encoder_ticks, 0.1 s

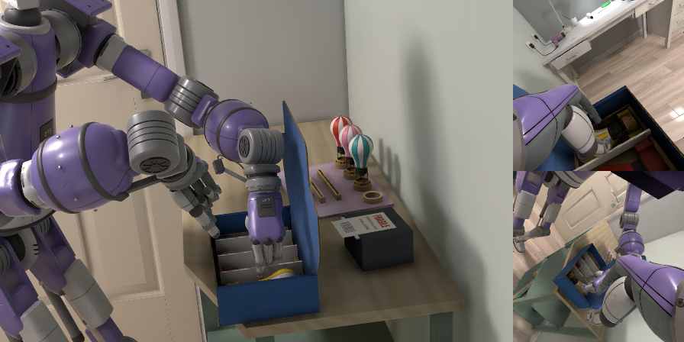R joints 71 54 -34 76 -74 95 74, 508 -301 271, 38 17 -91, -41 91 0, 18, tips 15 24 125, 15 70 126, 6 43 74, -10 40 66. L joints 73 0 -64 56 63 -65 -20, 516 -110 86, -14 10 -99, -39 91 15, 20, tips 16 -22 124, 15 -70 125, 6 -44 70, -10 -41 62. Torso joints 499. Base. Camera 928 -1326 815, -29 88 -39, 96 28 -9
2855,2663,1657,2914,1203,3126,2890,18,15,24,125,15,70,126,6,43,74,-10,40,66,2882,2054,1324,2686,2764,1312,1816,20,16,-22,124,15,-70,125,6,-44,70,-10,-41,62,499,0,0,2048

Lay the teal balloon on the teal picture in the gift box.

2854,2663,1657,2915,1203,3125,2891,17,15,24,125,15,70,126,6,43,74,-10,40,66,2869,2132,1328,2819,2758,1292,1824,19,16,-23,124,15,-70,125,6,-44,72,-10,-41,64,499,0,0,2048
